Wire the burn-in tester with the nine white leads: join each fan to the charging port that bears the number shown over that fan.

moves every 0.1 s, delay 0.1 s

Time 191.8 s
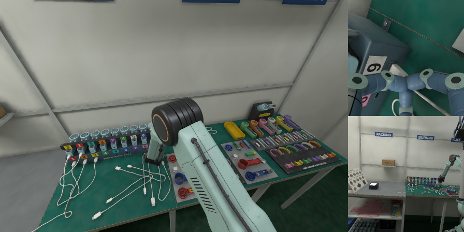C536 R471676393490573568509568427000t500494631i507504633m492505633e501552319

hold
Rm510494493
Rt500506496i488493491m511493491
R499500505t500508494i485491488m514492488
R499500508t500509494i485491487
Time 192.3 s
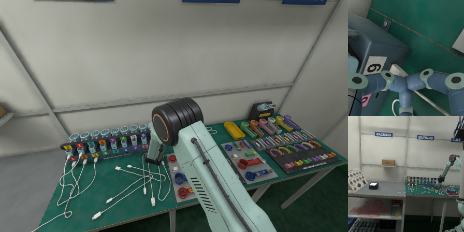C536 R471676393490573568509568428000t500494631i508504633m492505633e501552319

R498500509m515491488
R498500509
R498500510500500500500
R497500511t500508494i484490487
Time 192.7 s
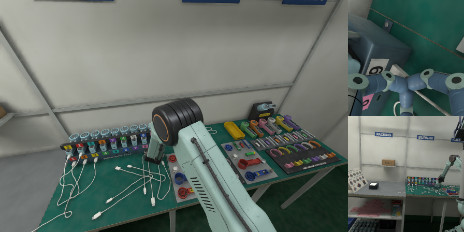C536 R471676395490573567509568427000t500495631i508505633m492506633e501552320

R497501511
hold
R498501508
R499501505
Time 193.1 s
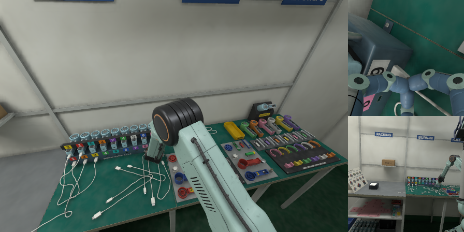C536 R471676396490574567509568427000t500496631i508507633m492507633e501553321

R499501502
R500501500
R500501499
R500501498
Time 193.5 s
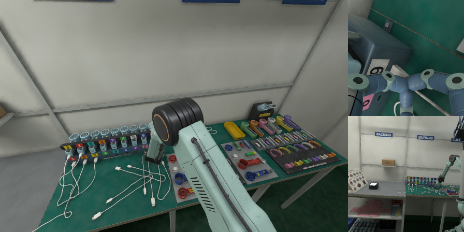C536 R471676394490573567509568427000t500495631i508505633m492505633e501552319

hold
hold
R500500500501500500500
R500500499502500501500t500505495i489494490m510494490
